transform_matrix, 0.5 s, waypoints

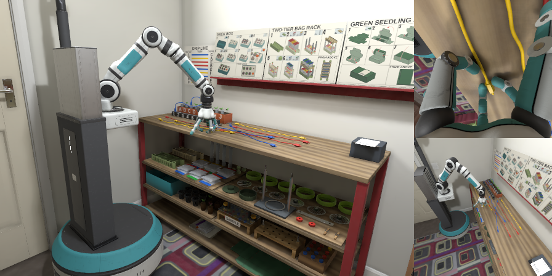R 514 -271 780, 1 3 -100, 30 -95 -3, 33, tips 0 -24 133, 113 -37 129, 15 20 133, -15 20 132, -113 -36 129. Base. Camera -622 -1312 1173, 71 65 -27, 68 -74 2
matrix: 0.953 0.302 0.007 0.514 0.302 -0.953 0.034 -0.271 0.017 -0.031 -0.999 0.780; gripper: 0.033; thumb: 0.000 -0.024 0.133; index: 0.113 -0.037 0.129; middle: 0.015 0.020 0.133; ring: -0.015 0.020 0.132; little: -0.113 -0.036 0.129
base: 0.000 0.000 0.000

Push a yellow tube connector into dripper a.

matrix: 0.954 0.301 0.006 0.513 0.301 -0.953 0.038 -0.270 0.017 -0.034 -0.999 0.779; gripper: 0.026; thumb: 0.000 -0.019 0.132; index: 0.112 -0.037 0.130; middle: 0.013 0.017 0.132; ring: -0.013 0.017 0.131
